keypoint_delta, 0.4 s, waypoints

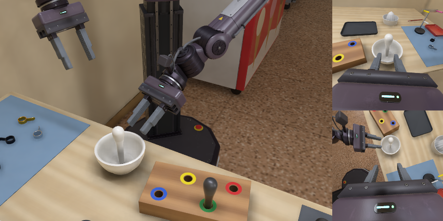R -205 376 691, 37 86 -36, -66 -3 -75, 54. L -69 517 621, -60 48 -65, -73 0 68, 36. Camera 605, 0 61 80, 100 0 0

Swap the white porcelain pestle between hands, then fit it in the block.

R500500500 L455535450
